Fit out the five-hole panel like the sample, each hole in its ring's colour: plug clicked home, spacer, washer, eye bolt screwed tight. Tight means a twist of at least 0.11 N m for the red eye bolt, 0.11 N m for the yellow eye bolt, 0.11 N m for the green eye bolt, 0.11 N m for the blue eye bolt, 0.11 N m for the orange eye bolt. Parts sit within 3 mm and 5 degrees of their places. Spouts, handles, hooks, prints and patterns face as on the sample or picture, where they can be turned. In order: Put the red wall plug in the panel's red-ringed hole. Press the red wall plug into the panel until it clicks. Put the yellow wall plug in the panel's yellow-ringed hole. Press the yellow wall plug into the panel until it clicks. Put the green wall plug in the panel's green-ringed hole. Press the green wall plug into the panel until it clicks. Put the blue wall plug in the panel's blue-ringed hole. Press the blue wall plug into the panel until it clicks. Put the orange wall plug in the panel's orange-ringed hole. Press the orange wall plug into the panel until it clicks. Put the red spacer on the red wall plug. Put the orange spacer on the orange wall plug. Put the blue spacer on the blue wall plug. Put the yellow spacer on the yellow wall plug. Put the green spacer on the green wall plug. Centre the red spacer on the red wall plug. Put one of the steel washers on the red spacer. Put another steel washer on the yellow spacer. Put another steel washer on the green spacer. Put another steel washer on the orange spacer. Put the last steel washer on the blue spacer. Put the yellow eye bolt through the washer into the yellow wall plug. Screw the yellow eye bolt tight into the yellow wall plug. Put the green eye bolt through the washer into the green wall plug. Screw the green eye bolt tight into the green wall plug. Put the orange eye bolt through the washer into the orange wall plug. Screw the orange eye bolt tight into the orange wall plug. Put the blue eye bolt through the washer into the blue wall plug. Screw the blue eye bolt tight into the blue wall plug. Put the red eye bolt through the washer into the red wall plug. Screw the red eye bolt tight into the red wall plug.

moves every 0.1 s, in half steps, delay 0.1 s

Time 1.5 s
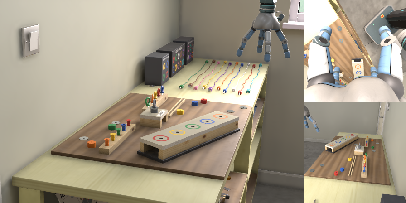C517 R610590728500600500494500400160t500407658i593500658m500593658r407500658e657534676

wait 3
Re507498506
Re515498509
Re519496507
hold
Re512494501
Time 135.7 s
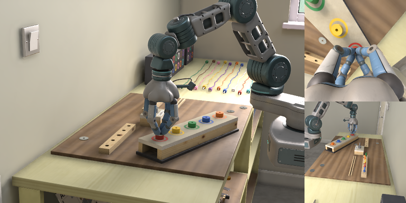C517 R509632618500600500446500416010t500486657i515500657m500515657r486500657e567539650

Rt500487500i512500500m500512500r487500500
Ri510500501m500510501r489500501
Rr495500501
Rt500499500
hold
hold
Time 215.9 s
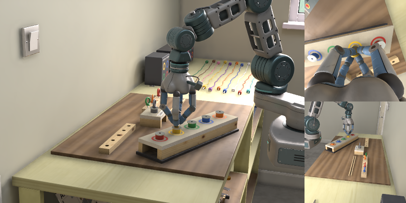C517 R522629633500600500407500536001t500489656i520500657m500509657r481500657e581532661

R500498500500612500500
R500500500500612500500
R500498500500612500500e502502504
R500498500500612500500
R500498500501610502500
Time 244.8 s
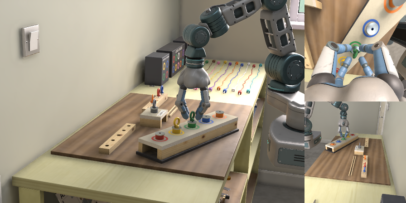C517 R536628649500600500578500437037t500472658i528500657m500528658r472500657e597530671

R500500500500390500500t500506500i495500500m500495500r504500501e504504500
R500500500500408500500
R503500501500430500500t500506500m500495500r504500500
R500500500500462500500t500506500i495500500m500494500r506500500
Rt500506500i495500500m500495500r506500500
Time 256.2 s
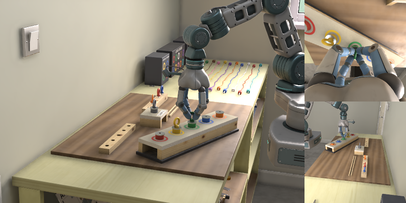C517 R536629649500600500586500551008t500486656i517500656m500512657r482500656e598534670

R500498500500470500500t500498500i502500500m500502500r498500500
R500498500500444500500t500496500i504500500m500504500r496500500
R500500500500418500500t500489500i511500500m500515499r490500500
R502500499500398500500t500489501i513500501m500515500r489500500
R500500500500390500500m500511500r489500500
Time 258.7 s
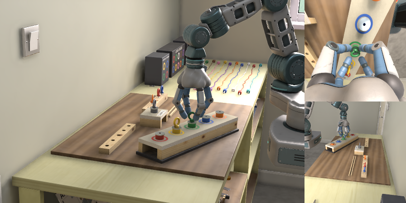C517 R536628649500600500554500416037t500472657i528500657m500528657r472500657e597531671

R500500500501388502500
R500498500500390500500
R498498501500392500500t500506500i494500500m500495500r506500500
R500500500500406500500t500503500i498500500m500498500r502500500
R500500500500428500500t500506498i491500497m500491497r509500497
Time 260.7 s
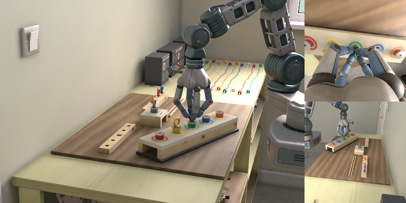C517 R536628649500600500599500516018t500482656i510500657m500519656r490500657e597530671

R500498500500546500500m500482491
R500498500500576500500
R500498500500598500500e504508500
R500498500500608500500
R500498500501612502500
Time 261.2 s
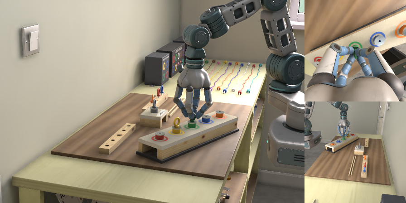C517 R536628649500600500585500447018t500482656i510500656m500519656r490500656e597531671

R499498498500612500500
R500498500500612500500
R500498500500612500500
R499498498500612500500
R498498501500612500500
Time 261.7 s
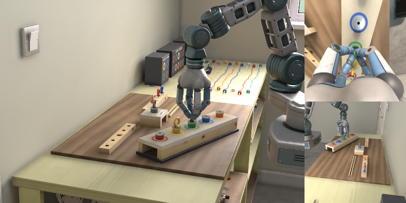C517 R536628649500600500496500400018t500482656i510500656m500519656r490500656e597531671

R498498501500612500500
R498498501500612500500e504506500
R498498501500612500500
R500498500500612500500
R498498501500612500500
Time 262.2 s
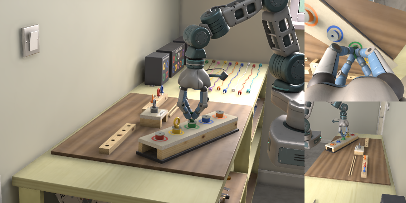C517 R536628649500600500412500453018t500482656i510500656m500519656r490500656e597532670

R498498501501612502500
R498498501501612502500
R498498501500612500500
R498498501498612501500i481499488m500482490r519499488
R499498503498612501500e505506502
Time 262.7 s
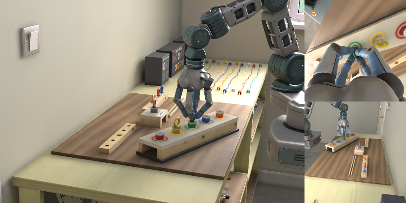C517 R536629648500600500415500552018t500482656i509500656m500519656r490500656e597532670

R499498503500612500500
R501498502500612500500
R500498500500608500500
R501498502500586500500
R501498502500564500500
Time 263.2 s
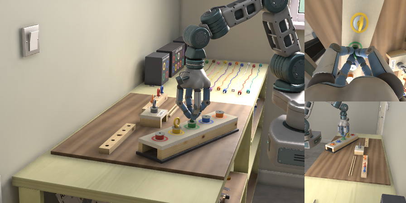C517 R536629649500600500499500600018t500482656i509500656m500519656r490500656e597532670

R501498502500554500500i481499488r518499488
R501498502500550500500i482499488r518499488
R500498500500542500500i482499488r518499488
R500498500500532500500i482499488r518499488
R500498500500518500500i482499489m500481490r518499489
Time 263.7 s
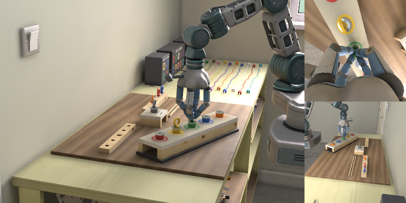C517 R536629649500600500535500594019t500482656i509500656m500519656r490500656e597532670

Ri482499489r518499489
Ri482499489r518499489
Ri482499489r518499489
R501498502500502500500i482498489r518498489
R501498502500512500500i482498489r518498489
R500498500500522500500i482498489r518498489
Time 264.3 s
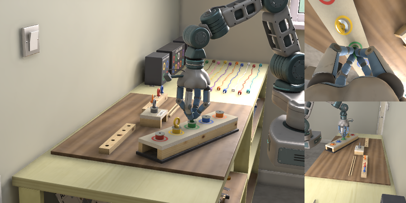C517 R536629649500600500540500592019t500482656i509500656m500519656r490500656e597532670

R500498500500518500500i483498489r518498489
Ri484498490r518498489
Ri484498490r518498489
Ri484498490r518498489
Rt500510496i488499493m500485493r513499492
R503498501500500500500t500503499i496500498m500495498r505500498
R503498501500496500500t500499500i501500500m500501500r499500500
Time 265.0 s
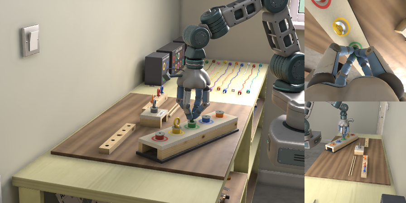C517 R536628649500600500545500589021t500481656i509500656m500520656r490500657e597532671

R502498499500480500500t500497500i503500500m500503500r497500500
R500500500500464500500t500501500i498500499m500499500r503500499e502506499
R500500500500454500500t500507498i488500494m500490496r512500494
R500500500500456500500t500512495i480500489m500481492r521500489
R500500500500472500500t500513494i476500485m500480490r523500486
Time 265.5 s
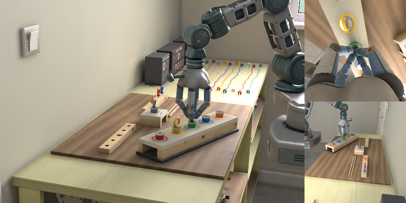C517 R536628649500600500516500599016t500482656i511500657m500517655r488500657e598533670

Ri476500485m500485492r524500485
Rt500510495i477500486r523500486
hold
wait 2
R500498500500504500500
R500500500500512500500
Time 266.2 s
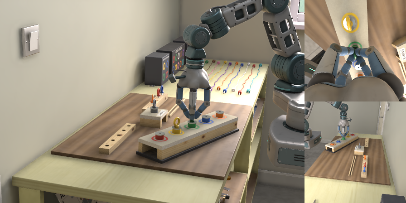C517 R536628649500600500512500599015t500483656i510500657m500516655r489500657e598533670

R500500500500526500500
R500498500500540500500
R500500500500540500500i477499485m500486493r524499485
R500500500500532500500
R503500501500518500500i479499486r523499485
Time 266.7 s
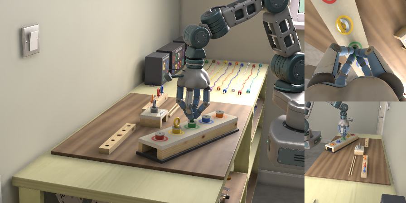C517 R536628649500600500539500592017t500482656i508500656m500518655r490500657e598533670

hold
Ri481499487
hold
R504500500502504499500
R504500500502514499500
R504500500499520498500
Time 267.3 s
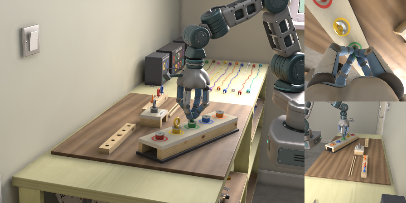C517 R535628649499600501545500589018t500482656i507500656m500518655r489500657e598533670

R504500500499516498500
Ri483499488m499484492r523499484
hold
Ri484499489m499485492r524499484
Rt500509496i488499492m499488495r519499489
R505500497499500498500t500503499i496500498m500496499r507500497
R505500497499494498500t500499500i501500500m500501500r499500500
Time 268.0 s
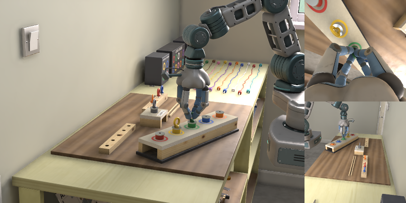C517 R535628649500600500553500585018t500481656i506500656m500518655r489500658e597533670

R505500497500478500500t500497500i503500500m500503500r497500500
R505502497500464500500t500501500i499500499m500501500r505500497
R504502498500456500500t500507498i489500495m500491497r515500493
R502500499499456498500t500512495i480500488m500482492r522500488
R502500499499472498500i479500488r520500489
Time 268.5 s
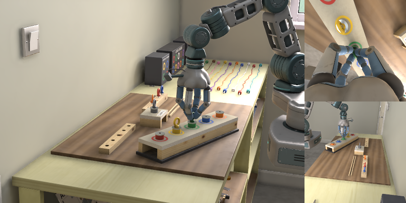C517 R536628649500600500528500596019t500481656i509500657m500519655r488500658e598532670

R502500499500490500500t500508496i481500488m500489495r518500490
Rt500509496i480500488m500488494r520500488
Rt500510495i478500486m501486493r523500486
Ri477500485m501485492r524500485
Rm501485492
R502500499500500500500m501485492
R502500499500506500500
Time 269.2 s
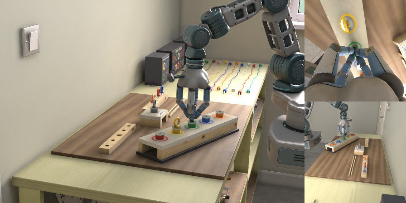C517 R536628649500600500521500598016t500482656i509500657m500517655r489500658e598532671

R502500499500522500500
R502500499500538500500i477500485m501485492r523500486
R502500499500540500500m502485492
R502500499500532500500i476500484m502484492
R502500499499518498500t500511494i478500484m502484491
